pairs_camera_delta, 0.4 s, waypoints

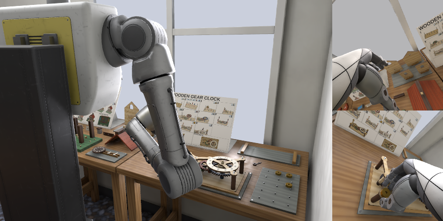R 10 193 1132, 2 96 28, 77 -20 61, 29, tips 15 28 134, 26 73 135, 7 73 135, -11 43 71. L -281 -169 1396, 2 96 29, -33 28 -90, 104, tips 9 10 133, 25 -112 135, 6 -113 135, -11 -113 131. Base. Camera 607, -2 -96 -29

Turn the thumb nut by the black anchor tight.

R: position x=+0 y=+0 z=+0 rotation rx=-0.8 ry=-48.5 rz=-14.1 grip=+1 thumb thumb_x=+0 thumb_y=+0 thumb_z=+0 index index_x=-1 index_y=+0 index_z=+0 middle middle_x=+0 middle_y=+1 middle_z=-1 ring ring_x=+0 ring_y=+0 ring_z=-1 | L: position x=+0 y=+0 z=+1 rotation rx=+0.0 ry=+0.0 rz=+0.0 | base forward=+0 left=+1 turn_left=+0.0
